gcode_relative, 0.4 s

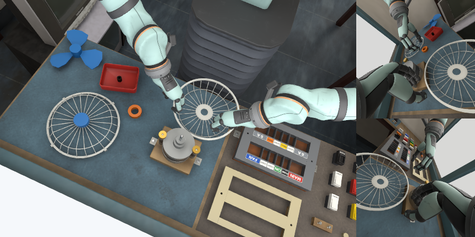R 416 -86 123, 0 0 -100, 48 87 0, 27, tips 13 20 105, 20 60 105, 5 60 105. L 424 82 124, 0 -1 -100, -44 90 -1, 28, tips 13 -19 105, 20 -60 105, 5 -60 105. Base. Camera 714 -15 756, -38 -5 -93, -38 92 11

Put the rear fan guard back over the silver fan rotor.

T1 G91 G1 X-55.7 Y-1.0 Z-36.6 A0.0 B-0.1 C14.5 S20.0
T1 M100 (thumb) 0.1 4.3 -1.1
T1 M100 (index) 0.0 -1.7 -0.5
T1 M100 (middle) 0.0 -1.5 -0.5
T2 G91 G1 X-30.6 Y20.8 Z-25.6 A0.0 B0.1 C-15.9 S16.3
T2 M100 (thumb) 0.7 -8.3 -2.3
T2 M100 (index) -0.5 3.7 -1.5
T2 M100 (middle) 0.0 3.6 -1.5
